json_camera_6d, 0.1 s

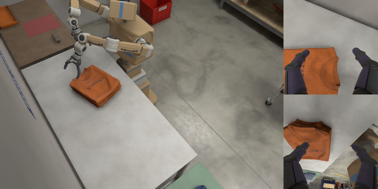R -480 -389 1895, 24 75 62, 58 -62 52, 109, tips 0 -63 146, 0 63 146. L -536 -167 1717, -45 73 52, -79 -60 16, 109, tips 0 63 146, 0 -62 147. Base. Camera 1558, 3 -58 -82
{"right": {"position": [-0.480, -0.389, 1.895], "rotation": [-0.775, -0.234, 0.587, 0.584, -0.622, 0.522], "gripper": 0.109, "thumb": [0.000, -0.063, 0.146], "index": [0.000, 0.063, 0.146]}, "left": {"position": [-0.536, -0.167, 1.717], "rotation": [-0.427, 0.341, -0.837, -0.786, -0.598, 0.157], "gripper": 0.109, "thumb": [0.000, 0.063, 0.146], "index": [0.000, -0.062, 0.147]}, "base": [0.000, 0.000, 0.000]}

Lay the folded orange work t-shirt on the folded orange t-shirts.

{"right": {"position": [-0.487, -0.412, 1.893], "rotation": [-0.783, -0.262, 0.564, 0.582, -0.626, 0.519], "gripper": 0.109, "thumb": [0.000, -0.063, 0.146], "index": [0.000, 0.063, 0.147]}, "left": {"position": [-0.512, -0.171, 1.693], "rotation": [-0.456, 0.343, -0.822, -0.798, -0.567, 0.206], "gripper": 0.110, "thumb": [0.000, 0.063, 0.146], "index": [0.000, -0.063, 0.147]}, "base": [0.000, 0.000, 0.000]}
